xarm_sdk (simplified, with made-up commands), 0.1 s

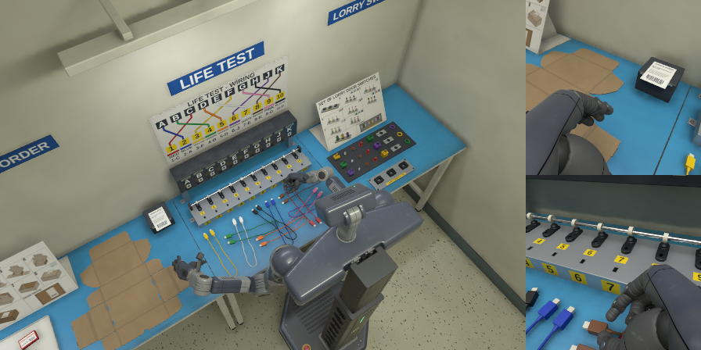R 538 -92 56, -6 64 -77, 99 10 0, 4, tips 16 32 123, 16 59 123, 6 44 73, -10 40 65, -21 39 59. L 408 501 180, 49 -42 -77, -65 -76 0, 96, tips 15 12 123, 21 -106 124, 4 -106 125, -13 -107 122, -28 -104 102. Base. Camera -347 503 1855, 48 -25 -84, -52 -85 -5
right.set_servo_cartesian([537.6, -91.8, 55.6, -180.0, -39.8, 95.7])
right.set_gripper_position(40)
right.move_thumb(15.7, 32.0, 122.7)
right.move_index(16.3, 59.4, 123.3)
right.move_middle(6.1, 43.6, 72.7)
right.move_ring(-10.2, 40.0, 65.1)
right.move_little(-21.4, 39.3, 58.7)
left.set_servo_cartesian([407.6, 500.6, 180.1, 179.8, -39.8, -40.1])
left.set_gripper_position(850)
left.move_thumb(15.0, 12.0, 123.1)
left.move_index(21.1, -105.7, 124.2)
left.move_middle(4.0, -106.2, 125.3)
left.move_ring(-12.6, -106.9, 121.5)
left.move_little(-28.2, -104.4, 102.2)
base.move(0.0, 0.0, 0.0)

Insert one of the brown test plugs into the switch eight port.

right.set_servo_cartesian([537.3, -92.3, 55.8, -180.0, -39.6, 95.7])
right.set_gripper_position(48)
right.move_thumb(15.7, 34.0, 122.7)
right.move_index(16.2, 57.4, 123.3)
right.move_middle(6.1, 43.6, 74.5)
right.move_ring(-10.2, 41.0, 65.1)
right.move_little(-20.4, 39.3, 58.7)
left.set_servo_cartesian([407.5, 500.8, 180.1, 179.8, -39.8, -40.1])
